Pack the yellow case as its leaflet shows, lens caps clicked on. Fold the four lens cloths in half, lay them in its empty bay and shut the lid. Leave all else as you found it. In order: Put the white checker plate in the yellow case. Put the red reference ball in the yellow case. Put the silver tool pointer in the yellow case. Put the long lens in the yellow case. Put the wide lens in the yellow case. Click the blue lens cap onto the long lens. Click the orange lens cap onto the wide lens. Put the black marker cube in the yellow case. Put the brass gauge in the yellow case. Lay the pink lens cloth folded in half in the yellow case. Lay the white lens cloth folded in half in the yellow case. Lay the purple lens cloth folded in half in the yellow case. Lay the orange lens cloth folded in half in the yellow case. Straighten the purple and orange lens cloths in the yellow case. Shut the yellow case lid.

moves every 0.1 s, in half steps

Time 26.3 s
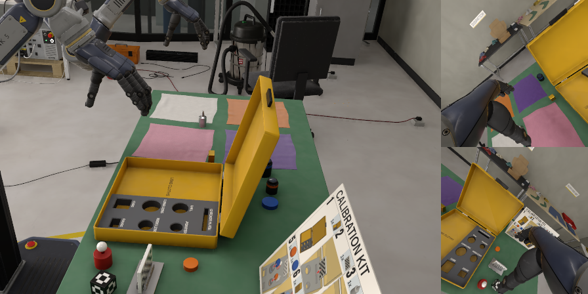C530 R450596452500600500600500495096t515488623i521606624m504606625r487607622l472604602e372596427 L477599574500600500400500505096t515512623i521394624m504394625r487393622l472396602e404602553

R497498503 L497498503
B504500500
B514500500
B527500500
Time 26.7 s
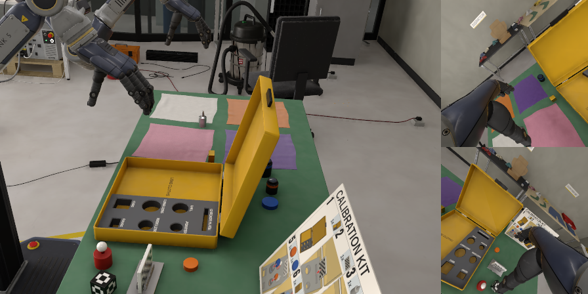C530 R452595452500600500600500495096t515488623i521606624m504606625r487607622l472604602e375596427 L479598574500600500400500505096t515512623i521394624m504394625r487393622l472396602e406602553

B536500500
B541500500
B540500500
B533500500
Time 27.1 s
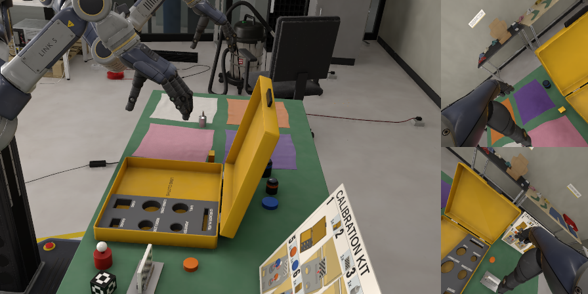C530 R473596451499600500600501495096t515488623i521606624m504606625r487607622l472604602e392596426 L500600573499600500400499505096t515512623i521394624m504394625r487393622l472396602e423602552

B522500500
B509500500
hold
hold
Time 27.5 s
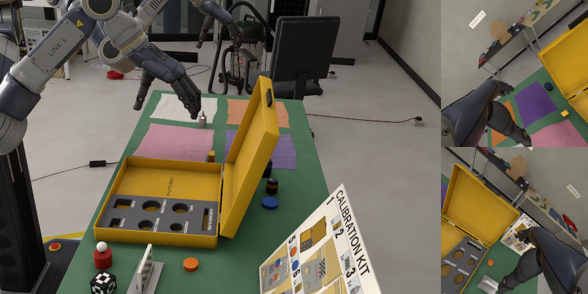C530 R475596451500600500600500495096t515488623i521606624m504606625r487607622l472604602e397596426 L502599573500600500400500505096t515512623i521394624m504394625r487393622l472396602e429602552

hold
hold
hold
hold
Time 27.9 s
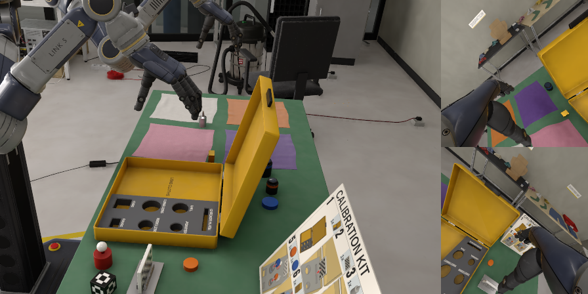C530 R475596451500600500600501495096t515488623i521606624m504606625r487607622l472604602e397596426 L502599573499600500400499505096t515512623i521394624m504394625r487393622l472396602e429602552

hold
hold
hold
hold
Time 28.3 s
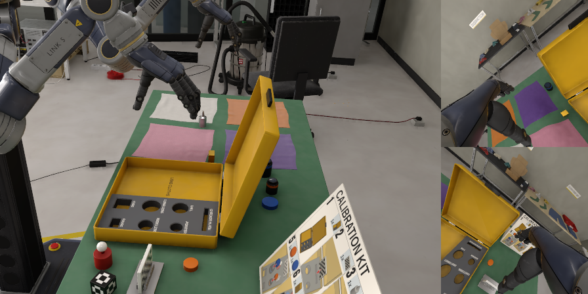C530 R475595451500600500600500495096t515488623i521606624m504606625r487607622l472604602e397596426 L501599573500600500400500505096t515512623i521394624m504394625r487393622l472396602e429602552

Rr500499500
Ri501500500m501500500r500480501l501492504
Ri502500500m502500500r501448487l503463506
Ri502500500r502438457l507439486
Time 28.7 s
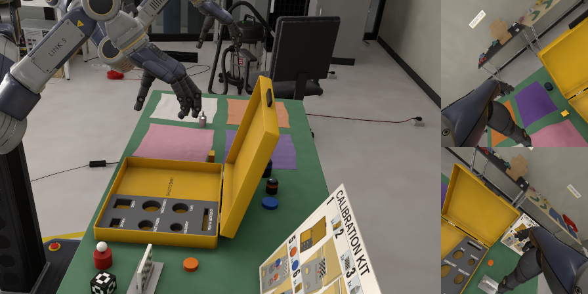C530 R475596451500600500600500495096t515488623i523605624m505606625r488565615l474577609e397596426 L502599573500600500400500505096t515512623i521394624m504394625r487393622l472396602e429602552

Rr502460448l506448460
Rr502488462l504475456
Rr501499488l500497472
Rr500500498l500500492
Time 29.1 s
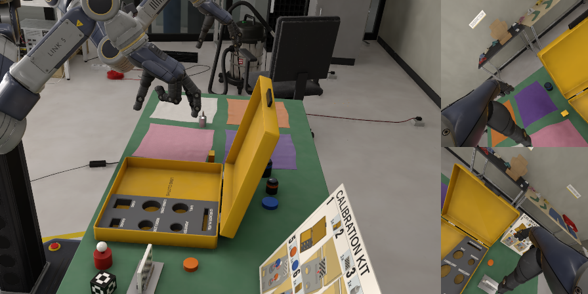C530 R475596451500600500600500495096t515488623i523606624m506606625r490540569l478539562e397596426 L502599573500600500400500505096t515512623i521394624m504394625r487393622l472396602e429602552

Rt500501500m500499500r500500498l501500498
R497504500r500500498l501500498
R494510497t500503501i500498501m500497500r500500497
R491520492t500502501
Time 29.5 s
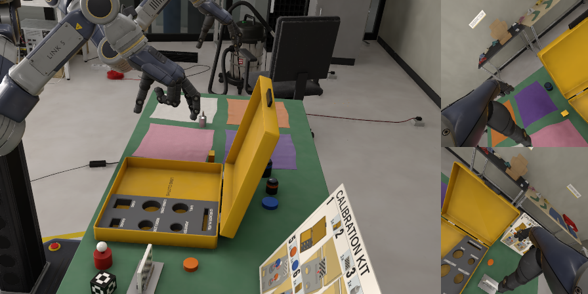C530 R475597450500600500600500495096t515490624i523605625m506604625r490540566l479539560e396597426 L502599573500600500400500505096t515512623i521394624m504394625r487393622l472396602e429602552

R490532488500502500500t500504501i500495501m500496500
R490540485t500506501i500497501m500499500
R488546481500502500500t500513503i500495502m500495501r500501498l500501498
R488548481499502499500t500503500i500497500m500499500r500501500l500501500
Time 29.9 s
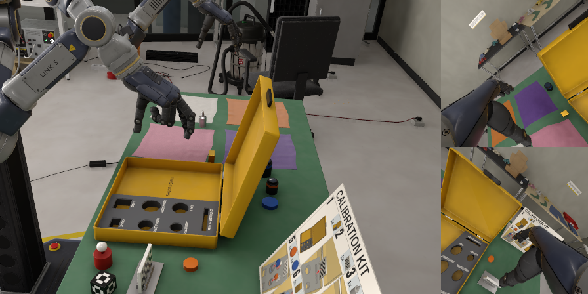C530 R473606447500600501600500494089t515497625i523600626m506601626r490540565l479539559e391604428 L502599573500600500400500505096t515512623i521394624m504394625r487393622l472396602e429602552

R488548481499504499500t500510501i500495501m500494500r500500499l500500499
R487546479t500496498i501501499m501498499r500500501l500500501e468528511
R487546479500502500500t500499499i501495499m501496500
R487546479500502500500t500499499i500494499m500495500
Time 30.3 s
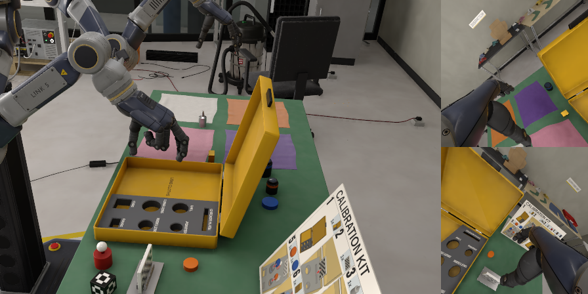C530 R470618441500600500600500492081t515499625i524594626m507596625r490540566l479539559e383611431 L502599573500600500400500505096t515512623i521394624m504394625r487393622l472396602e429602552

R488548481500502500500t500503499m500495500
R488548481500502500500t500503500i500496500m500495500
R488548481499504501500t500504500i500495500m500495500
R488546481t500505500m500495500
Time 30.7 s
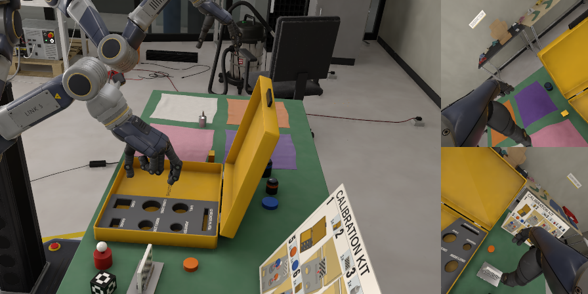C530 R468629436499600500599501489069t515504625i524587625m506589625r490540566l479539560e377618435 L502599573500600500400500505096t515512623i521394624m504394625r487393622l472396602e429602552

R487546479499502499500t500508500i500496500m500495500e474520519
R490546479t500504500i500495500m500495500
R488546481500502500500t500504500m500495500
R490546485500504500500t500504500i500495500m500495500
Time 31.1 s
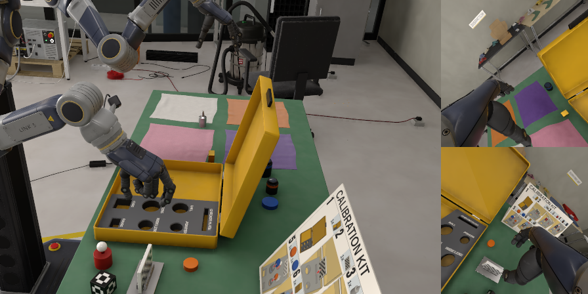C530 R466640431500600500599500488058t515510624i523582625m506583625r490540566l479539560e372623440 L501599573500600500400500505096t515512623i521394624m504394625r487393622l472396602e429602552

R491548486i500495500m500495500
R493558487t500504500i500495500m500495500
R490570488t500504500i500496500m500495500
R493572493t500504500e485520530
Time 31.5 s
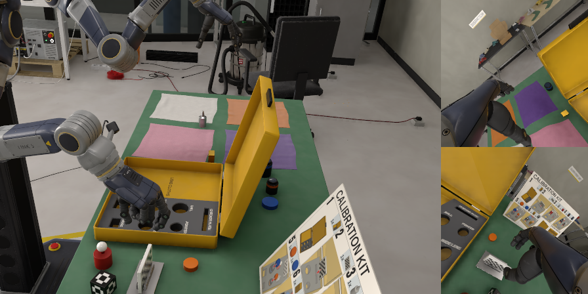C530 R465654428500600500599500487047t515515624i523576626m506577625r490540566l479539560e369628447 L502599573500600500400500505096t515512623i521394624m504394625r487393622l472396602e429602552

R496564496t500504500i500498500m500498500e488516524
R497546500t500506499i500496499m500497499r500500499l500500499e495512517
R497526503t500502500i500499500m500499500r500499500l500499500
R499510501r500500501
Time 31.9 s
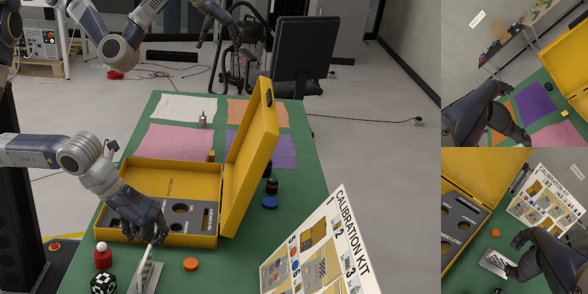C530 R464663428500600500599500487039t515520624i523574625m506574625r490540565l479539559e367631451 L502599573500600500400500505096t515512623i521394624m504394625r487393622l472396602e429602552

Rr500500501l500500501
R497498503m500501500
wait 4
R497496503
hold
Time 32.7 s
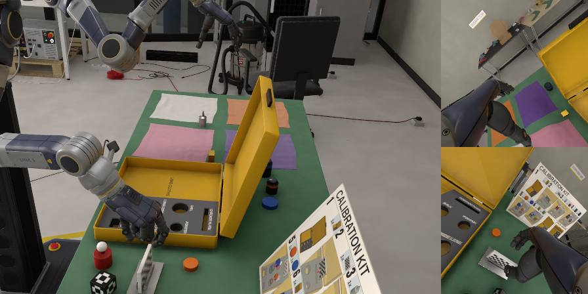C530 R464663428500600500599500487041t515519624i524575625m506575625r490540566l478539560e367631452 L502599573500600500400500505096t515512623i521394624m504394625r487393622l472396602e429602552

hold
hold
R499502501m500499500
R500510500500502500500t500502500i500498500m500497500
R501522499t500506499i500497499m500498499r500500499l501500499
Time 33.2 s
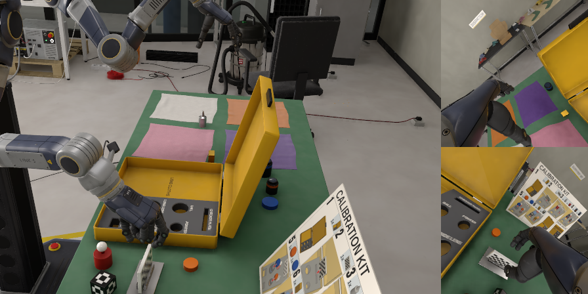C530 R464664428500600500599500486040t515519624i524574625m506574625r490540566l478539560e367632452 L502599573500600500400500505096t515512623i521394624m504394625r487393622l472396602e429602552

R501530496t500503500i500497500m500497500
R501538496t500503500m500499500
R501542499t500507499i500496500m500496500r500500498l500500498
R500540500t499500500i500499500m500499500r500500501l500500501
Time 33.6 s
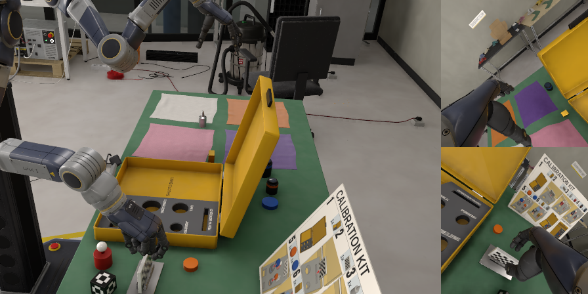C530 R465673426500600500599500486031t515525624i523571625m506571625r490540565l479539559e367633454 L502599573500600500400500505096t515512623i521394624m504394625r487393622l472396602e429602552

R500534500t500504499i500497499m500497499r499500500l500501500
R499524501t500500501i500498500m500498500r500500501l500500501
R497514503t500503500i500498500
Rt501510498i500495499m500496499r500501498l500500498
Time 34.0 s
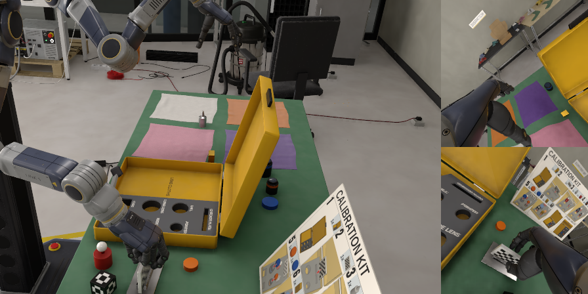C530 R465679426500600500599500486027t515527624i523568625m506569625r490540566l479539559e367634456 L502599573500600500400500505096t515512623i521394624m504394625r487393622l472396602e429602552

R497500500t500502500i500499500m500500501r500501500l501500500
Rt500505499i500498500m500498500r500500499l500500499
R499498501t499500501i500498501m500497501r500499501l500500501
Rm500496500l500500501
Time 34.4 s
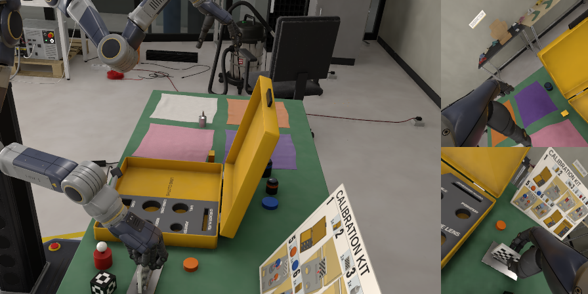C530 R465679426500600500599500486017t515533623i524565625m506566625r490540565l479539558e367634456 L502599573500600500400500505096t515512623i521394624m504394625r487393622l472396602e429602552

Rt500501501i500496500m500496500r500500501
Rt500502501i500495500m500495500
Rt500503500i500495500
Rt500504500i500495500m500495500
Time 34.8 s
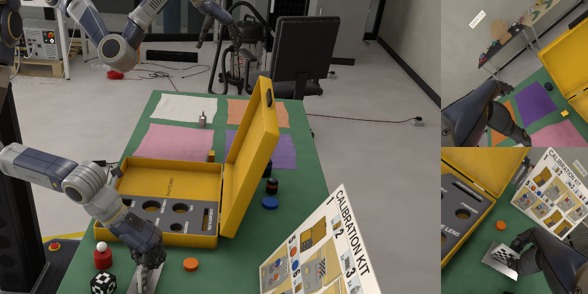C530 R465679426500600500599500486011t515534625i524559625m506560625r490540566l479539559e367634456 L502599573500600500400500505096t515512623i521394624m504394625r487393622l472396602e429602552

Rt500505500i500495500m500495500
Rt500504500i500495500m500495500
Rt500501500i500499500m500499500
Rt501509497i499496498m500497498r500500499l500500499
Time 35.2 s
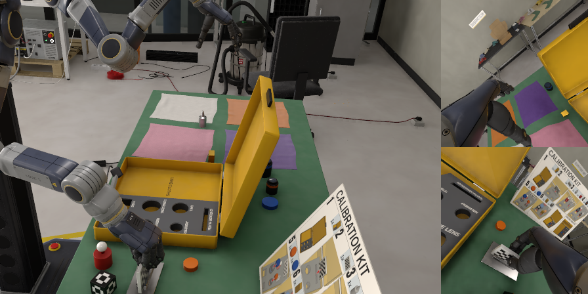C530 R465679426500600500599500486006t515536625i524556626m506556626r490540566l479539559e367634456 L502599573500600500400500505096t515512623i521394624m504394625r487393622l472396602e429602552

Rt502517493i498493496m499494496r500500497l500500497
Rt502521491i498490496m499491495l501500497
Rt502519492r500500497
Rr500500497l501501498
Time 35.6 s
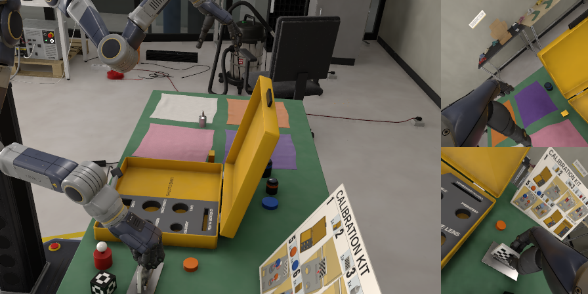C530 R465679426500600500599500486003t515538624i524556625m506556625r490540563l479539557e367634456 L502599573500600500400500505096t515512623i521394624m504394625r487393622l472396602e429602552

Rl501500498
Rr500500497l500500498
Rl500500498
Rr500501497l500500498
R499496501
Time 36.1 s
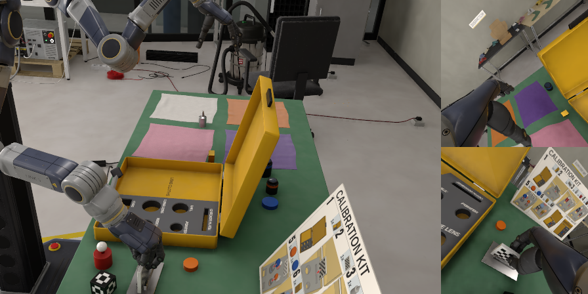C530 R465679426500600500599500486003t515538624i524556625m506556625r491540559l479540553e367634456 L502599573500600500400500505096t515512623i521394624m504394625r487393622l472396602e429602552

R497490503l500501498
R497480503r499501498
R499464501e500490483
R499448501e499486477
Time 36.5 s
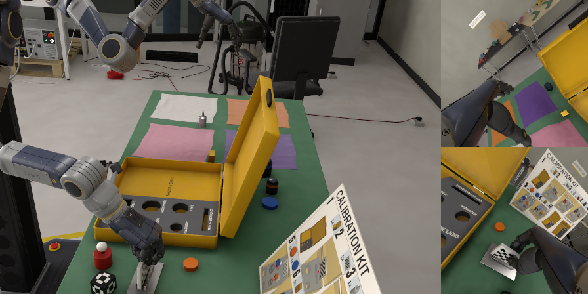C530 R465675426500600500599500486003t515538624i524556625m506556625r490541556l479541551e367633455 L502599573500600500400500505096t515512623i521394624m504394625r487393622l472396602e429602552

R500436506i498489496r500502499l500501499e504486476
R505432513e509486476
R515444531500498500500e516488480
R525460546e524490484
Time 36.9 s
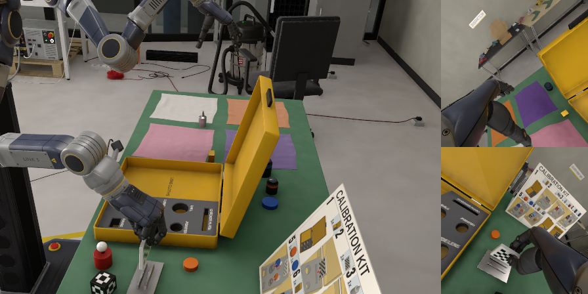C530 R467662429500600500599500486003t515538624i524555625m506556625r490543556l478542550e369631450 L501599573500600500400500505096t515512623i521394624m504394625r487393622l472396602e429602552

R534478557500496500500
R536490561500496500500
R536496564500496500500
R536498564
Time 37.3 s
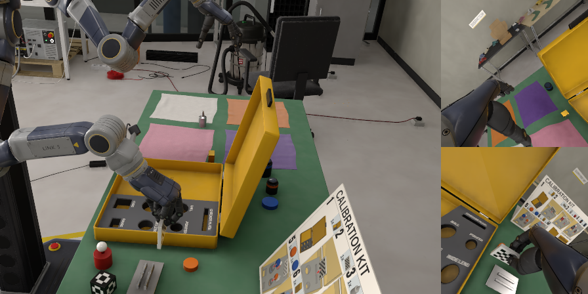C530 R475659442500600500599500489003t515538624i524555625m506556625r490543556l478542550e375630449 L502599573500600500400500505096t515512623i521394624m504394625r487393622l472396602e429602552

R537498563500496500500
R536498561
R536498561500496497500e540492496
R536498564
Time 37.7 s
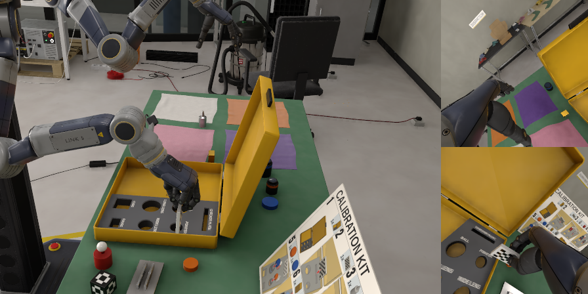C530 R484659455500600500600500492003t515538624i524555625m506556625r490543556l478542550e383629449 L502599573500600500400500505096t515512623i521394624m504394625r487393622l472396602e429602552

R536500564500498500500
R536504561500496500500
R536514556
R534528549
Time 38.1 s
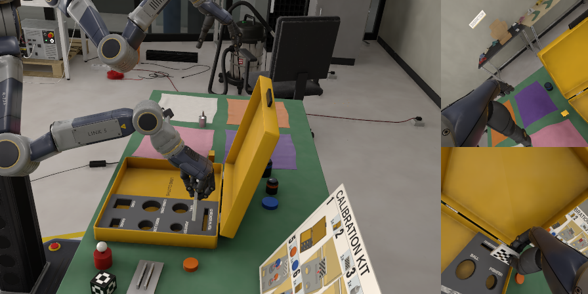C530 R493661468500600500600500494003t515538624i524555625m506556625r490543556l478542550e393628451 L502599573500600500400500505096t515512623i521394624m504394625r487393622l472396602e429602552

R525538535
R516542521499498499500
R509534511
R504520507e508498500
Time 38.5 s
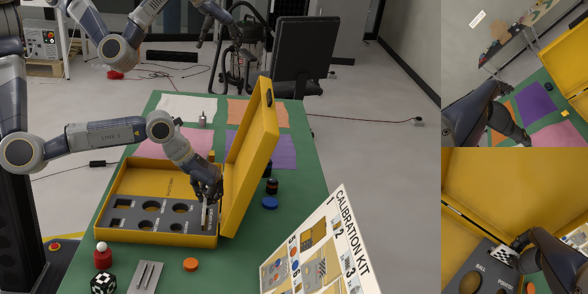C530 R497670473500600500600500495003t515538624i524555625m506556625r490543556l478542550e396629453 L502599573500600500400500505096t515512623i521394624m504394625r487393622l472396602e429602552

R502506504
hold
hold
R497500503501502499500
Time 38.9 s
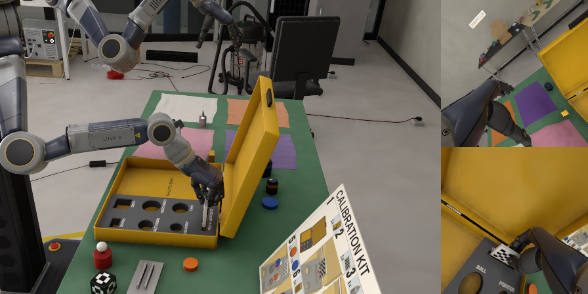C530 R498671474500600500600500495003t515538624i524555625m506556625r490543556l478542550e396628453 L502599573500600500400500505096t515512623i521394624m504394625r487393622l472396602e429602552

R497502503
R499504504500504497500
R500506503498508496500
R500508503498506496500
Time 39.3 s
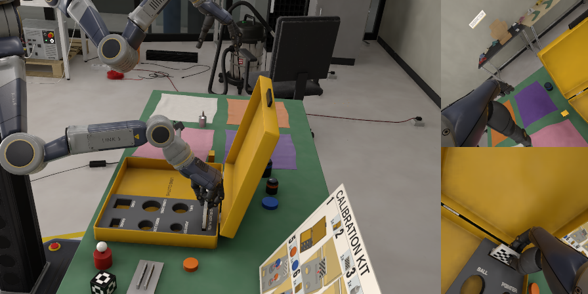C530 R498673474502600500600498491003t515538624i524555625m506556625r490543556l478542550e396630454 L502599573500600500400500505096t515512623i521394624m504394625r487393622l472396602e429602552

R499510504
R497514503i497489495
R499512501
R499510501
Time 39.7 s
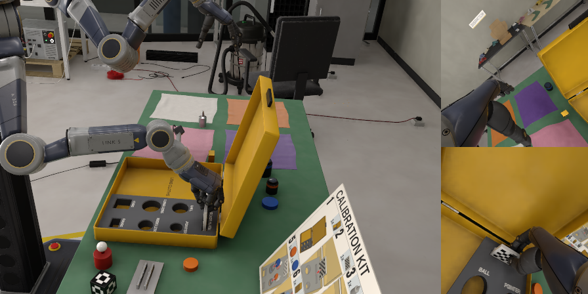C530 R498676474503600500599497490003t515538624i524555625m506556625r490543556l478542550e395631456 L502599573500600500400500505096t515512623i521394624m504394625r487393622l472396602e429602552

R499508501
R496506502
R496502502
hold
R499498501
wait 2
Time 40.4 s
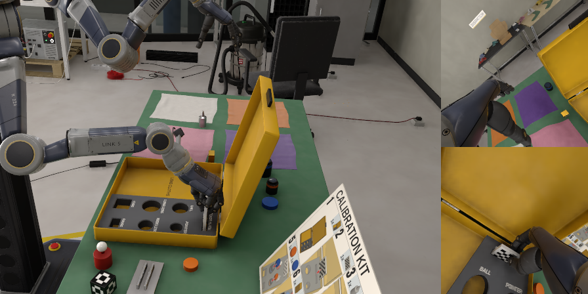C530 R498677474503600500599497490003t515538624i524555625m506556625r490543556l478542550e395631456 L502599573500600500400500505096t515512623i521394624m504394625r487393622l472396602e429602552

R499500501
hold
R497504503
R497506503
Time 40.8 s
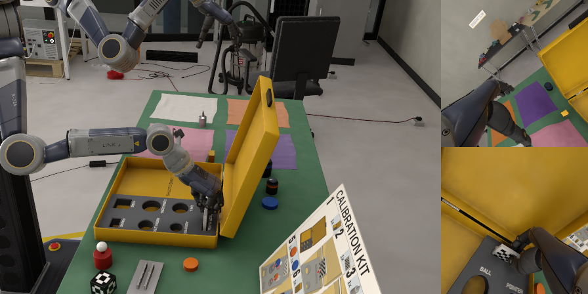C530 R498678474503600500599497490003t515538624i524555625m506556625r490543556l478542550e395631456 L502599573500600500400500505096t515512623i521394624m504394625r487393622l472396602e429602552

R497508503
R499508501
R499506501
R497502500t503514495i498492497m500493497
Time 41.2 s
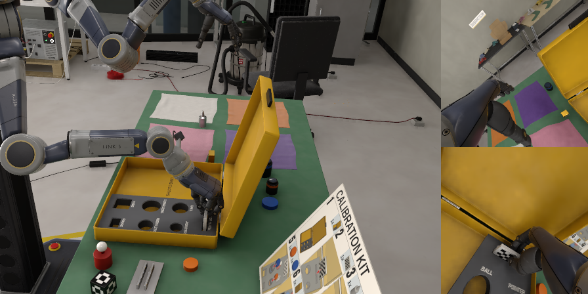C530 R498680474503600500599497490003t515538624i524555625m506556625r490543556l478542550e394631457 L502599573500600500400500505096t515512623i521394624m504394625r487393622l472396602e429602552

Rt501505499i499497499m500498499
Rt500499500i500501500m500501500
R499502501t500498500i500502500m500502500
Rt500497500i500503500m500503500
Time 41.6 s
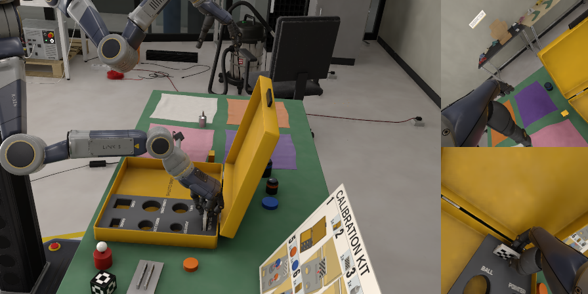C530 R498680474503600500599497490007t515535624i524557625m506558625r490543556l478542550e394631457 L502599573500600500400500505096t515512623i521394624m504394625r487393622l472396602e429602552

Rt500496500i500504500m500504500
Rt500492500i500509500m500508500r500498504l500499503
Rt500493500i500508500m500507500
Rr500498507l501498506
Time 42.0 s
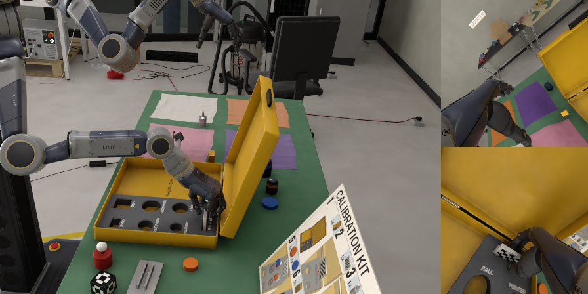C530 R498680474503600500599497490023t515528624i524566625m506566625r490541559l478541553e394631457 L502599573500600500400500505096t515512623i521394624m504394625r487393622l472396602e429602552

Rr500500504l501499503
Ri500501500r500500502
Rr500500502l500500502
hold
Rr500500502
Rr500500502l500500502
Rt500499500i500501500m500501500
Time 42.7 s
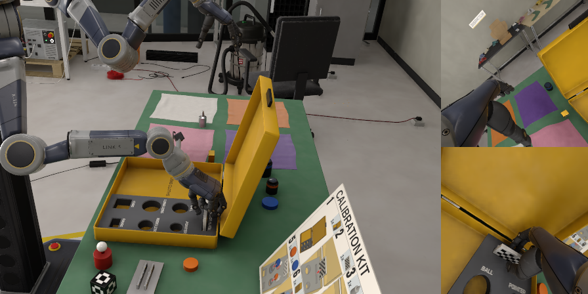C530 R498680474503600500599497490025t515527624i524567625m506567625r490541565l478539558e394631457 L502599573500600500400500505096t515512623i521394624m504394625r487393622l472396602e429602552

R499490501
R496480502t500496500i500503500m500503500
R496466502
R496454502t501496500i500504500m500504500
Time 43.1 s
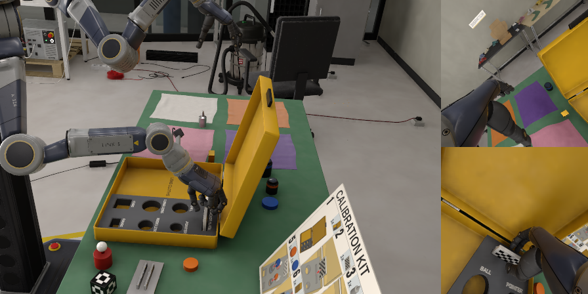C530 R498676474503600500599497490031t514524624i524570625m506569625r490541566l478539559e394631456 L502599573500600500400500505096t515512623i521394624m504394625r487393622l472396602e429602552

R496444499t501496500i500504500m500504500e508486483
R490442496t500496500i500504500m500504500e505486480
R474448487t500496500i500504500m500504500e488494486
R455460477t500496500i500503500m500504500e467504491
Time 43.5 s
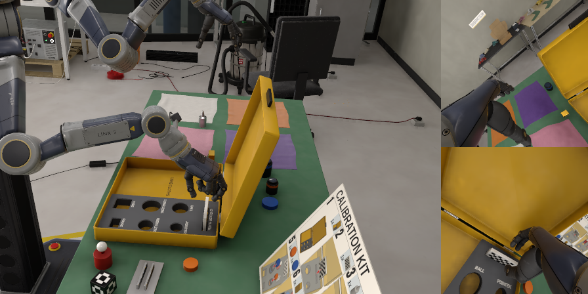C530 R496666473503600500599497490039t515520624i524574625m506574625r490541566l478539559e393629453 L502599573500600500400500505096t515512623i521394624m504394625r487393622l472396602e429602552

R438478466t500496500i500503500m500504500
R427494458500498503500t500496500i500503500m500504500
R422502454t500497500i500503500
R421504456500498503500t500497500i500504500m500503500
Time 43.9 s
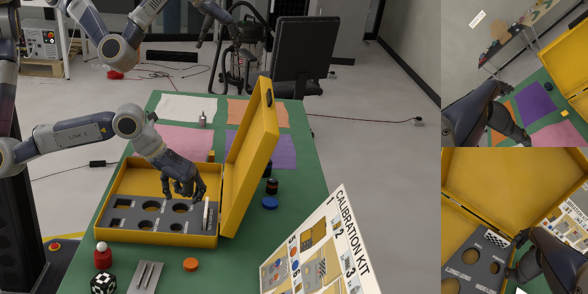C530 R480662464502600500600498491049t515515624i524578625m506579625r490541566l478539559e379634456 L501599573500600500400500505096t515512623i521394624m504394625r487393622l472396602e429602552

R421504456t500497500e433516530
R422502454500496503500t500496500i500504500m500503500e437514534
R422504454m500503500e448514547
R421504456t500497500i500503500m500504500e465522575
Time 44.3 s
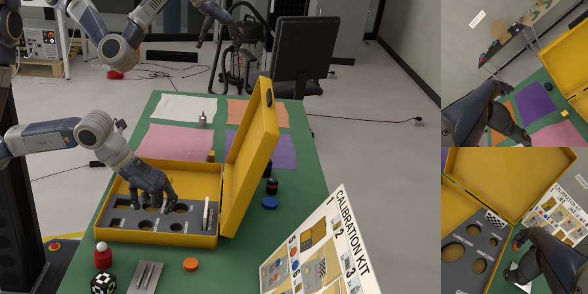C530 R464663453502600500600498493057t515511624i524583625m506583625r490541566l478539559e365638466 L502599573500600500400500505096t515512623i521394624m504394625r487393622l472396602e429602552

R422502454500498503500e502530609
R422504454t500497500i500503500m500503500e530524614
R420510457500496503500t500497500i500503500e531510587
R422514457m500502500e523504552
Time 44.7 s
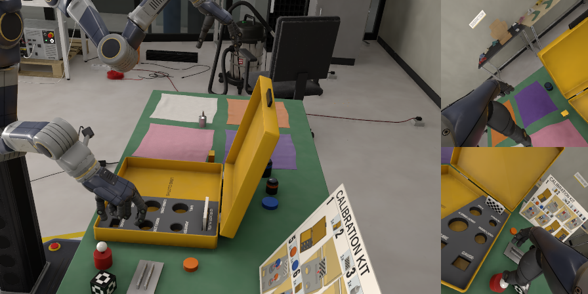C530 R447664443501600500600499494064t515508624i524586625m506586625r490541566l478539559e368643490 L502599573500600500400500505096t515512623i521394624m504394625r487393622l472396602e429602552

R441528466500498503500e518502533
R463542478
R483540492
R493526499499500501500
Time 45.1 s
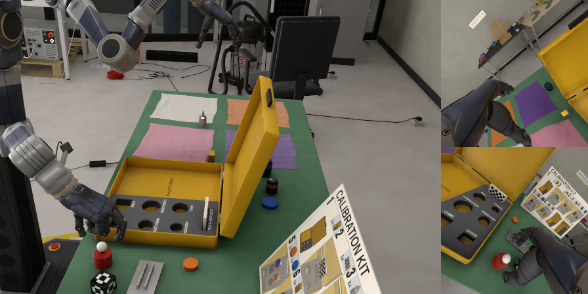C530 R438671438501600500600499495066t515507624i524587625m506587625r490541566l478539559e371643496 L501599573500600500400500505096t515512623i521394624m504394625r487393622l472396602e429602552

R496512502
hold
hold
hold
R499504501
